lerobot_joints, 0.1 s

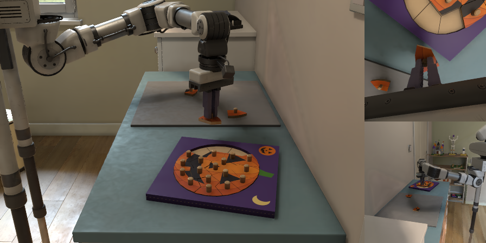R joints -16 105 87 100 75 91 -14, 656 -287 866, -1 2 -100, -94 -35 0, 10. Torso joints 507. Base. Camera 342 -1174 1229, 24 89 -38, 96 -26 -1
{"j1.pos": -16.2, "j2.pos": 104.6, "j3.pos": 87.3, "j4.pos": 99.5, "j5.pos": 74.9, "j6.pos": 91.1, "j7.pos": -14.3, "grip.pos": 9, "t1.pos": 506.5, "forward.pos": 0.0, "left.pos": 0.0, "turn_left.pos": 0.0}

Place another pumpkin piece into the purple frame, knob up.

{"j1.pos": -7.7, "j2.pos": 104.3, "j3.pos": 90.2, "j4.pos": 89.7, "j5.pos": 75.7, "j6.pos": 90.6, "j7.pos": -19.7, "grip.pos": 0, "t1.pos": 506.5, "forward.pos": -0.2, "left.pos": 0.1, "turn_left.pos": 0.0}
